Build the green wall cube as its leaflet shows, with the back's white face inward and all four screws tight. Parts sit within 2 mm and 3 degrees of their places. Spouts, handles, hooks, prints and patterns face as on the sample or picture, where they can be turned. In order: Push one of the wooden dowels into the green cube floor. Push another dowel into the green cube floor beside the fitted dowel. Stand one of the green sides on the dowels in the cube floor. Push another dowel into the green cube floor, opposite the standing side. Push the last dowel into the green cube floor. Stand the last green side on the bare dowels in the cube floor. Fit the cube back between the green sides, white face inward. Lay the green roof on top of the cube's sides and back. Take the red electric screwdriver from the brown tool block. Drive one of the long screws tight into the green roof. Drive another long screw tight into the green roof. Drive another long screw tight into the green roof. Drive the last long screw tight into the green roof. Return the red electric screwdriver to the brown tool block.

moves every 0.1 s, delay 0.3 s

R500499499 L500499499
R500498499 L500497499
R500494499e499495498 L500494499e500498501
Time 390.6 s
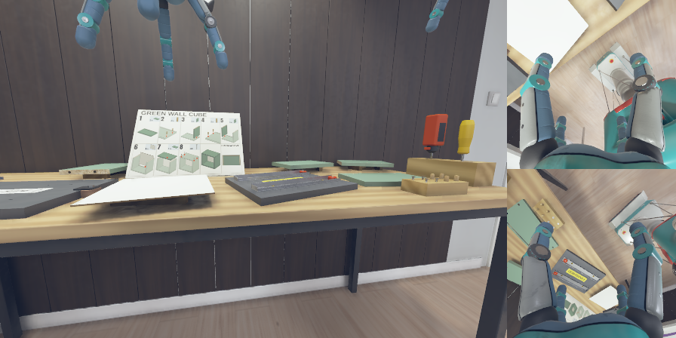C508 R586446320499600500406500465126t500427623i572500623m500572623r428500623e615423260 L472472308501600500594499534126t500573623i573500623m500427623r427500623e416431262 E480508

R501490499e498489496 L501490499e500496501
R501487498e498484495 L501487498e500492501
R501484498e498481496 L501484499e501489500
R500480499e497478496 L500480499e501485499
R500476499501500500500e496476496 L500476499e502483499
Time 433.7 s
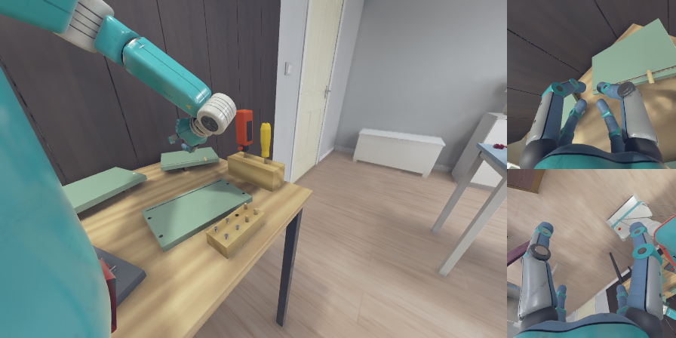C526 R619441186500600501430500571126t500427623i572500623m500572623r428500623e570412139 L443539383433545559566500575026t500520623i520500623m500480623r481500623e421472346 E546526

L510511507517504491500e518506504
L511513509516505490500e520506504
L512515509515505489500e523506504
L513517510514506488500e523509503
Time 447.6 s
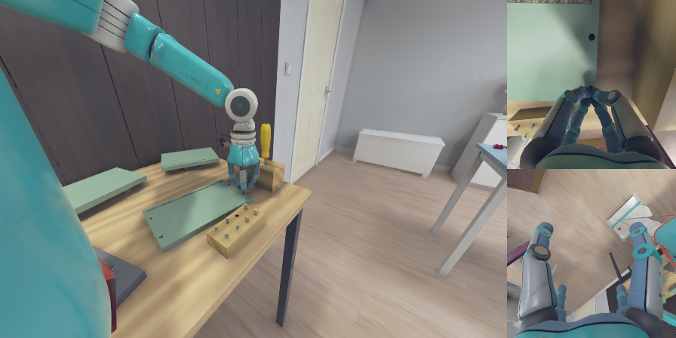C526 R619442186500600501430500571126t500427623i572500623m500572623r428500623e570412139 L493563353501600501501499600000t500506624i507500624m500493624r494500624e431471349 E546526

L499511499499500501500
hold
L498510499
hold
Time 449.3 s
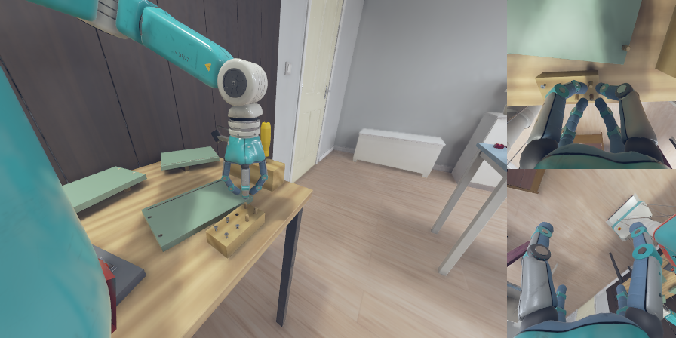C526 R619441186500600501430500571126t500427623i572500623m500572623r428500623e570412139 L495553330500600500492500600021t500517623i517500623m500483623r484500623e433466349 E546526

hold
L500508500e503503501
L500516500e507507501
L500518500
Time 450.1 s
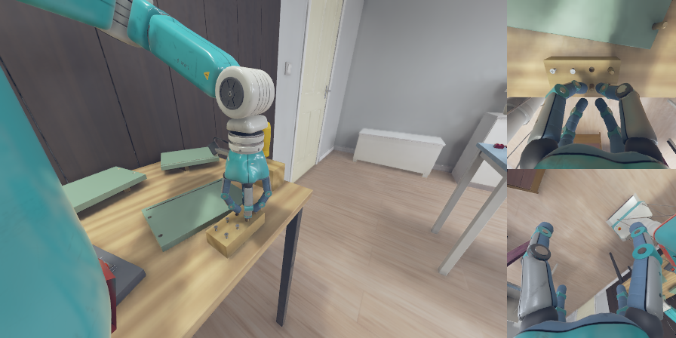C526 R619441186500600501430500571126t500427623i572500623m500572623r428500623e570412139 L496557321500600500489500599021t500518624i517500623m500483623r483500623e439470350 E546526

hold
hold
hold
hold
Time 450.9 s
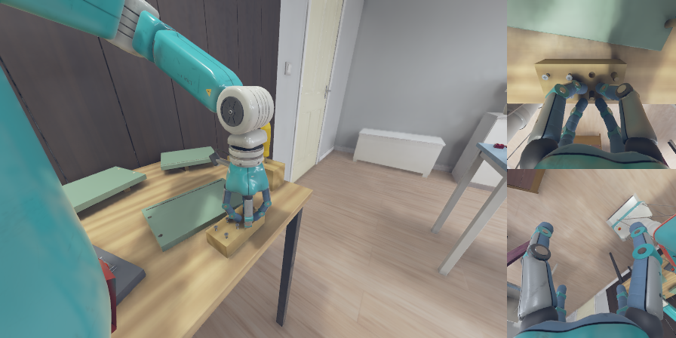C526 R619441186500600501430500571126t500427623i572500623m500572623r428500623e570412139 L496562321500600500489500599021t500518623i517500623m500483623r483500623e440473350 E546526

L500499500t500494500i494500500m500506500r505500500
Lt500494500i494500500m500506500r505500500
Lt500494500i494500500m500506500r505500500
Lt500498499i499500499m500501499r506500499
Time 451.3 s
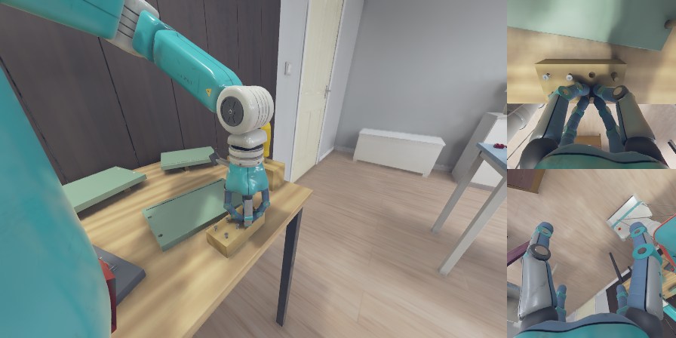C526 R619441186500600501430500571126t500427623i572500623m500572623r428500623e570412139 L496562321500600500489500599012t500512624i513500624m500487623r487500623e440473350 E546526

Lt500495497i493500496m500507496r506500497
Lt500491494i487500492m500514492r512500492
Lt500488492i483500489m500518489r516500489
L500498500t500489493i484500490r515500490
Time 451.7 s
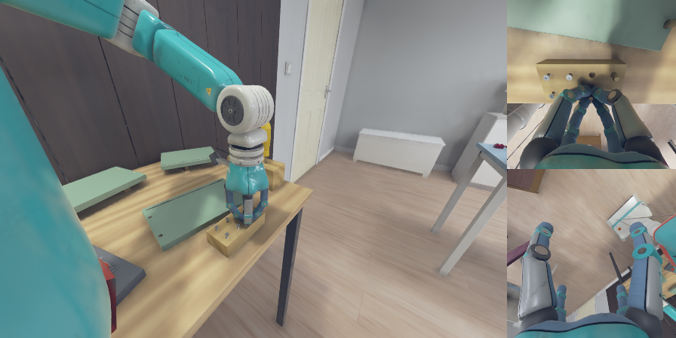C526 R619441186500600501430500571126t500427623i572500623m500572623r428500623e570412139 L496562321500600500489500599005t500508625i509500625m500490625r490500624e440473350 E546526

L500494500
L500489500t500489494r515500491
L499486499m500518489r516500490
L499484499
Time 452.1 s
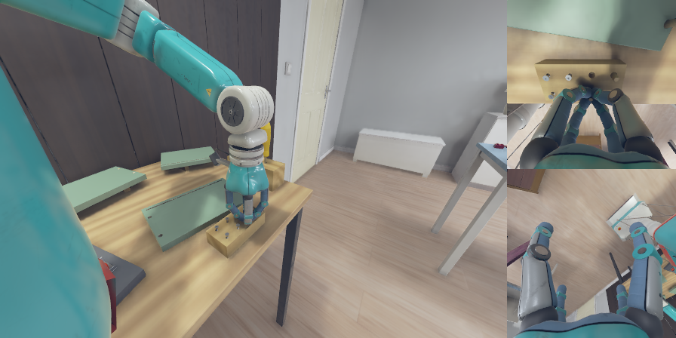C526 R619441186500600501430500571126t500427623i572500623m500572623r428500623e570412139 L496562321500600500489500599003t500507623i508500623m500491623r492500623e440473350 E546526

L500480499t500488493i483500490
L500477500m500519488r517500490
L500484500
L500493500i483500489r517500489
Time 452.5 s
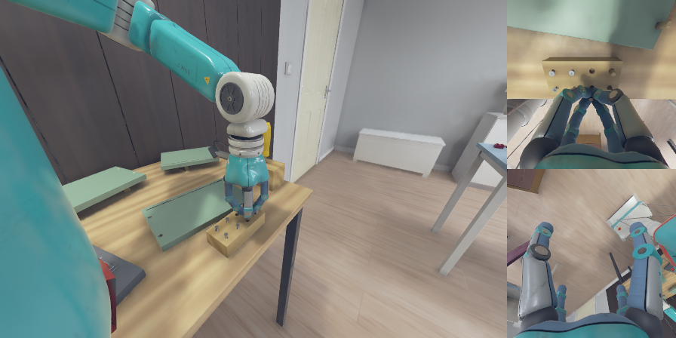C526 R619441186500600501430500571126t500427623i572500623m500572623r428500623e570412139 L496557321500600500489500599003t500507623i508500623m500491623r492500623e438470350 E546526

hold
hold
L493494517500493500500
L487490535500485500500e474487495
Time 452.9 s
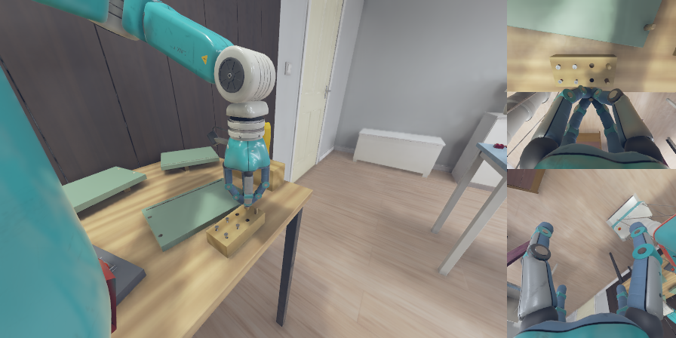C526 R619441186500600501430500571126t500427623i572500623m500572623r428500623e570412139 L496551321500600500489500599002t500507623i507500623m500491623r492500623e437467349 E546526

L483491544500482499500
L483495544500482500500
L484500543500482500500
L484504543500482500500
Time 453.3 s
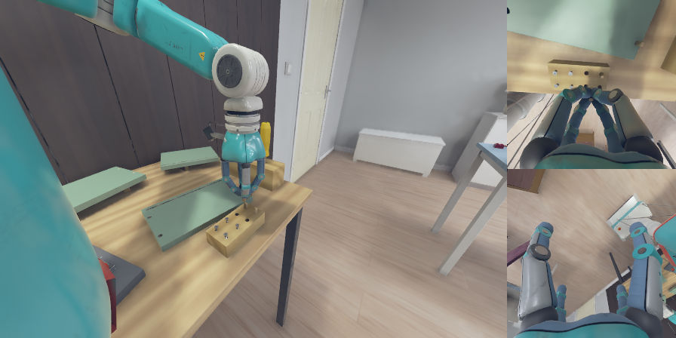C526 R619441186500600501430500571126t500427623i572500623m500572623r428500623e570412139 L493549328500600500478500598002t500507623i507500623m500491623r492500623e431464348 E546526

L484508543500482500500
L484512543500482500500
L485515539501484500500
L487516533501486500500
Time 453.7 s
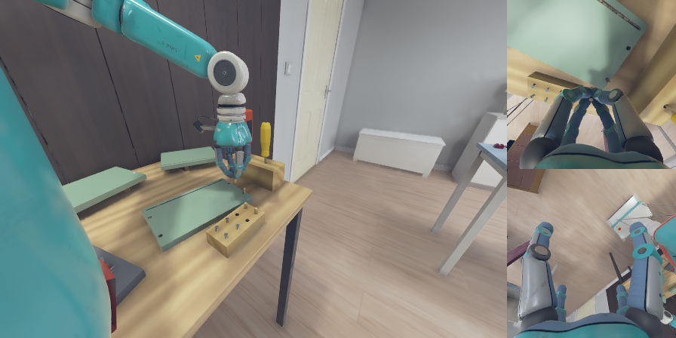C526 R619441186500600501430500571126t500427623i572500623m500572623r428500623e570412139 L487549347500600500453500588002t500507623i507500623m500491623r492500623e422463346 E546526

L492510520501492500500e502503501
Li483499490m500520487r517499489e503500501
hold
L500498499500500500500
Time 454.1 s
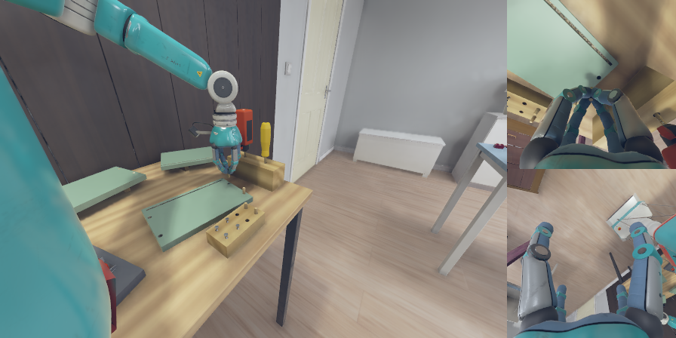C526 R619441186500600501430500571126t500427623i572500623m500572623r428500623e570412139 L480556364500600500433500574002t500507623i507500623m500491623r492500623e420466346 E546526

L500499499
L500500499
L500505500
L499511500
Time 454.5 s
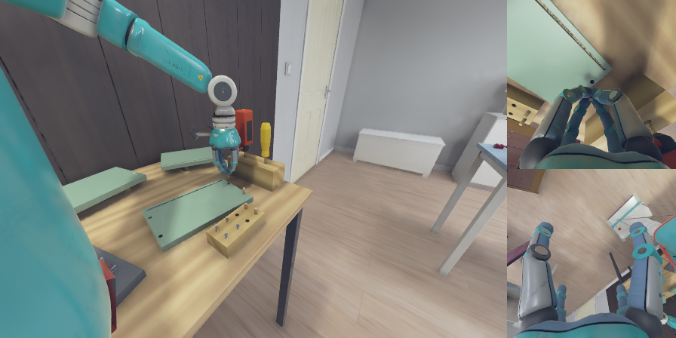C526 R619441186500600501430500571126t500427623i572500623m500572623r428500623e570412139 L480557366500600500431500573002t500507623i507500623m500491623r492500623e421466346 E546526

L499512500
L499509500
L499506500
L499506500
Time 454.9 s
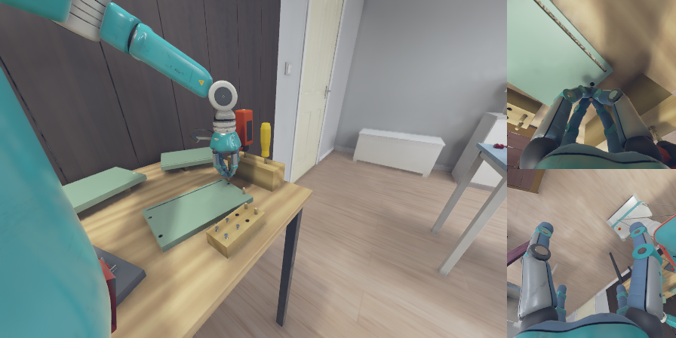C526 R619441186500600501430500571126t500427623i572500623m500572623r428500623e570412139 L480560366500600500432500573002t500507623i507500623m500491623r492500623e422467346 E546526

L500506500
L500505500i483499490m499520488r517499490
Li484499490m499519488r517499490
Li484499490m499519488r517499490
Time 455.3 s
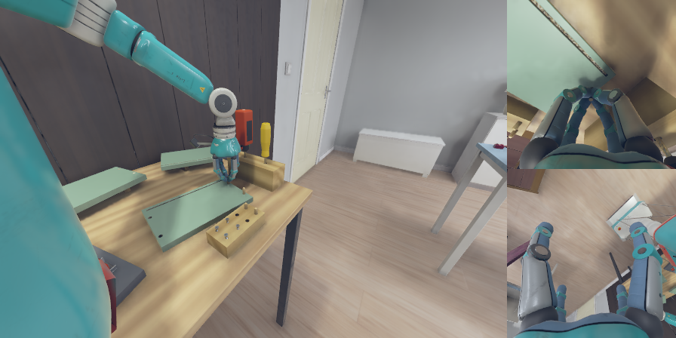C526 R619441186500600501430500571126t500427623i572500623m500572623r428500623e570412139 L480564366500600500431500573002t500507623i507500623m500491623r492500623e423469347 E546526

Li484499490m499519488r517499489
Li484499490m499519488r517499489
Lt500491495i487499493m499515491r513499492
L499500499t500497499i496500498m500505498r505500498
L499499499t500501500i501500500m500499500r499500500
L499498500t500502500i502500500m500498500r498500500
L500496500t500503500i503500500m500497500r497500500
L500492499t500504500i504500500m500496500r497500500
L500487499
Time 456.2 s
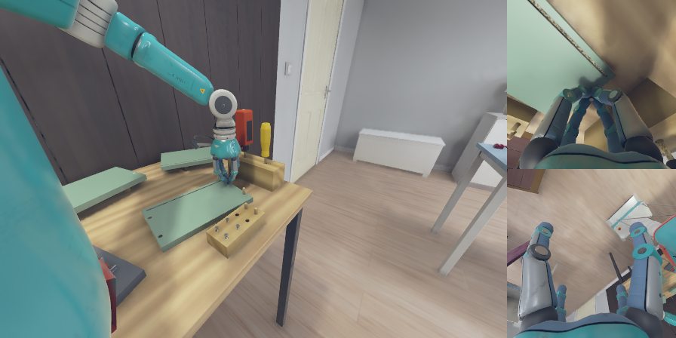C526 R619441186500600501430500571126t500427623i572500623m500572623r428500623e570412139 L480564366500600500432500573005t500508624i508500623m500490623r490500623e423469347 E546526

L499485499i503500500m500499500
L500486499t500501500
L500490499
Lt500501500
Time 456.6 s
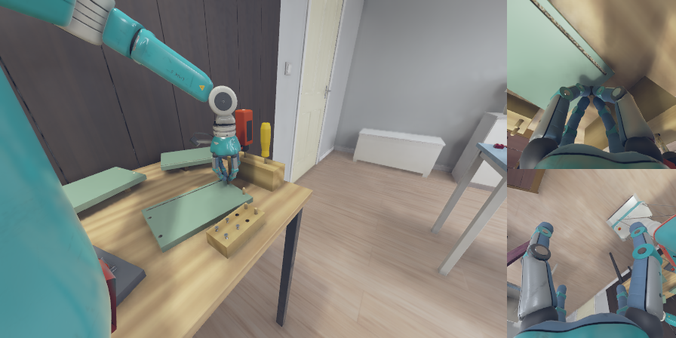C526 R619441186500600501430500571126t500427623i572500623m500572623r428500623e570412139 L480561366500600500431500573012t500512624i512500623m500486623r487500623e422468346 E546526

hold
hold
L499502500t500494500i495500500m500505500r505500500
L499504500
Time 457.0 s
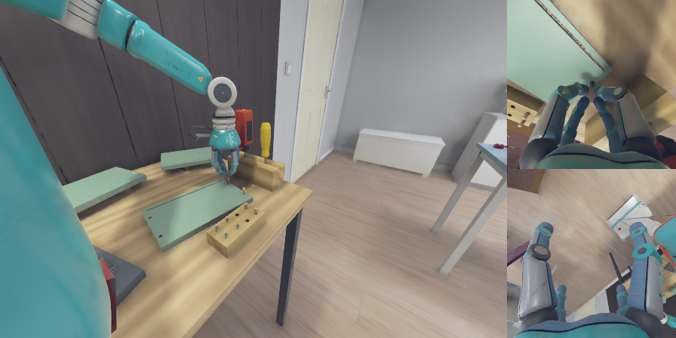C526 R619441186500600501430500571126t500427623i572500623m500572623r428500623e570412139 L480558366500600500432500573014t500513624i514500623m500487623r487500623e421466346 E546526

L500504500t500494500i494500500m500506500r506500500
L500502500t500494499i494500499m500506499r506500499
L499502500t500495499i494500499m500506499r506500499
L499502500t500496498i495500498m500505498r505500498
L500503500t500494497i492500496m500507496r508500496
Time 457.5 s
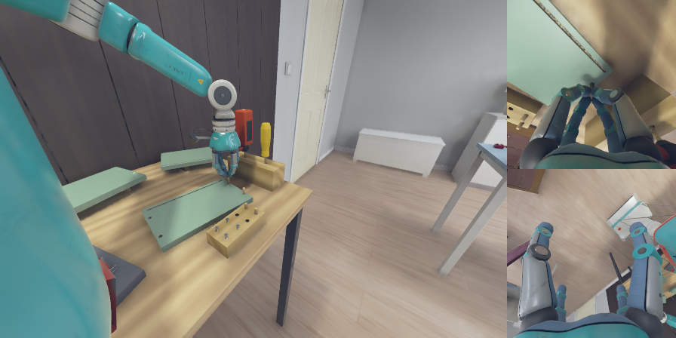C526 R619441186500600501430500571126t500427623i572500623m500572623r428500623e570412139 L480559366500600500432500573004t500508624i510500624m500491624r491500624e421467346 E546526

L500504500m500507496
L499505499
L499505499t500492496i489500494m500510495r511500494
L499507499r509500495
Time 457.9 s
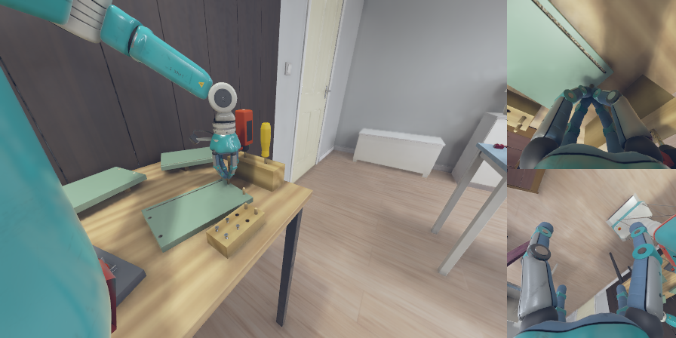C526 R619441186500600501430500571126t500427623i572500623m500572623r428500623e570412139 L480561366500600500432500573000t500506624i508500624m500493624r492500624e422468346 E546526

L499509499
L499509499
L498510499
L499509499i491500495r510500495
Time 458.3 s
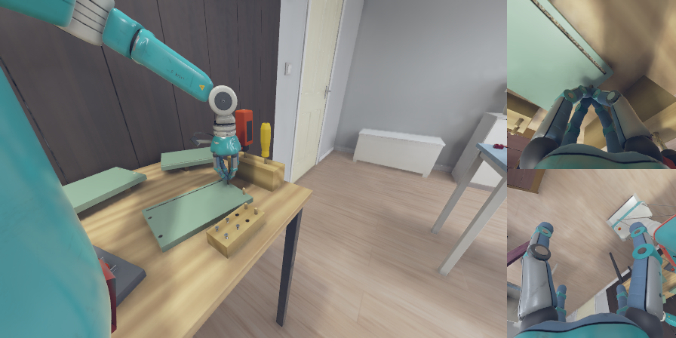C526 R619441186500600501430500571126t500427623i572500623m500572623r428500623e570412139 L480562367501600500431500573000t500506624i507500624m500494623r494500623e422469347 E546526

hold
hold
L499511499
L499513499
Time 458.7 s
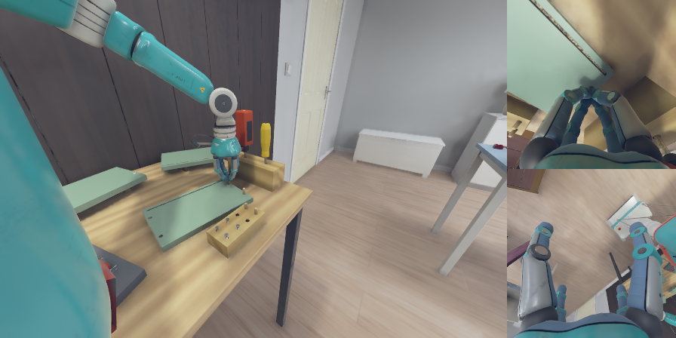C526 R619441186500600501430500571126t500427623i572500623m500572623r428500623e570412139 L480563367501600501431500573000t500505624i506500623m500494623r494500623e423469347 E546526

hold
L498511498
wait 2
L497501498t500495497i494500497m500506497r505500497e501498500
L497491498t500499500i499500500m500501500r501500500e499492499
L499483499t500502500i502500500m500499500r498500500
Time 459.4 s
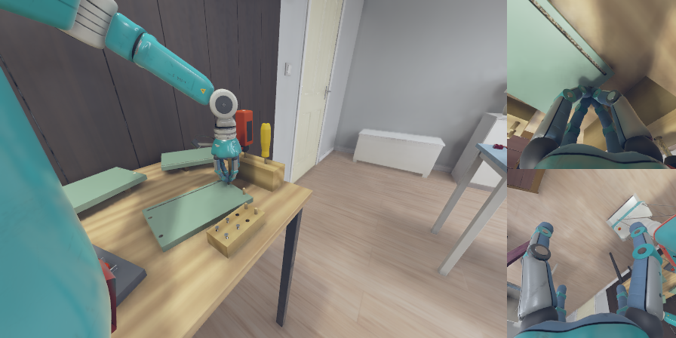C526 R619441186500600501430499571126t500427623i572500623m500572623r428500623e570412139 L480564367501600501431500573000t500507624i508500624m500493623r494500623e423470347 E546526

L500476498t500505500i505500500m500496500r496500500
L505471495t500512499i512500500m500489499r488500500
L512470490t500518499i519500500m500482499r481500500
L522472483t500523499i524500500m500476500r475500500
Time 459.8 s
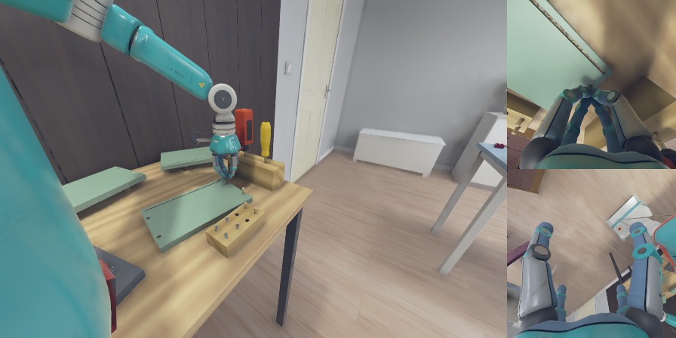C526 R619441186500600501430500571126t500427623i572500623m500572623r428500623e570412139 L480560366500600500432500573001t500507624i508500624m500492624r494500623e422467346 E546526

L526476479t500519500i519500500m500479500r479500500
L518485485
Lt500505500
hold
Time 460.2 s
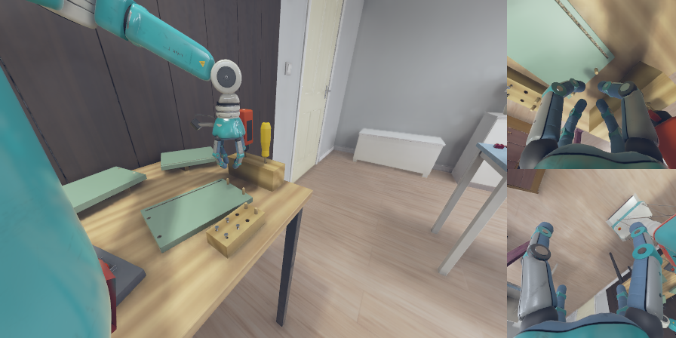C526 R619441186500600501430500571126t500427623i572500623m500572623r428500623e570412139 L485548362500600500431500573035t500525623i525500623m500477623r477500623e422462346 E546526

hold
R499499500 L499499501 B500499501
B500499510
L499499500 B500499527
